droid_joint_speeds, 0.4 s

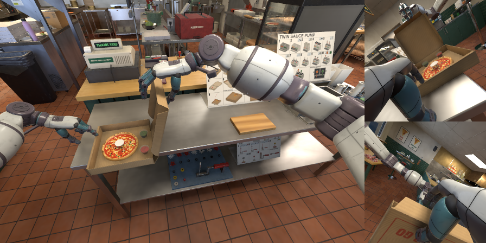R joints 89 45 -61 103 113 -54 -39, 682 -18 293, 4 42 -91, 10 90 42, 68, tips 21 14 153, 33 102 154, 9 102 155. L joints 72 45 -46 58 118 -85 -90, 772 354 45, 2 -35 -94, -2 94 -35, 54, tips 21 -7 153, 21 -109 155, 8 -54 93. Torso joints 497. Base. Head -11 42. Camera 184 -17 611, 72 -15 -67, -20 -98 0

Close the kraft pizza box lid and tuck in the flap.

[0.15, -0.31, -0.13, -0.10, -0.15, -0.05, 0.17, 0.44, 0.000, 0.000, 0.000, 0.000, 0.000, 0.000, 0.000, 0.000, 0.000, -0.01, 0.00, 0.00, 0.00, 0.00, 0.00, 0.00, 0.67, 0.000, 0.000, 0.000, 0.000, 0.000, 0.000, 0.000, 0.000, 0.000, 0.002, 0.000, 0.000, 0.000, 0.00, 0.00]
